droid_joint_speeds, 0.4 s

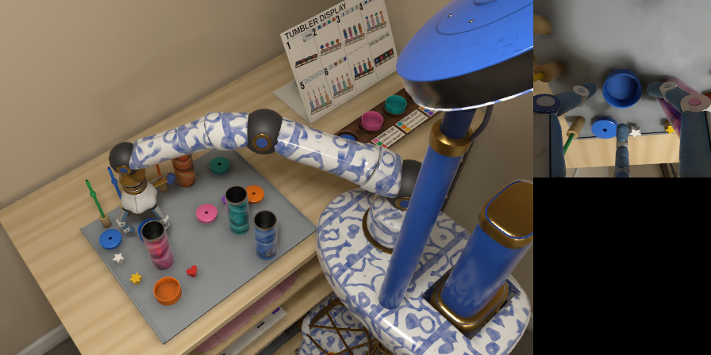R joints -37 65 18 49 -17 68 -93, 512 443 926, 0 1 -100, -81 58 0, 75, tips 0 -46 146, 39 22 146, -39 23 146. Torso joints 593. Base. Camera -294 674 2084, 48 -38 -79, -64 -77 -2

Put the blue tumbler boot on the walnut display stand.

[0.00, 0.11, -0.02, 0.05, -0.02, -0.16, 0.02, 0.47, 0.000, 0.000, 0.000, 0.000, 0.000, 0.000, 0.000, 0.000, 0.000, 0.000, 0.000, 0.000, 0.000]
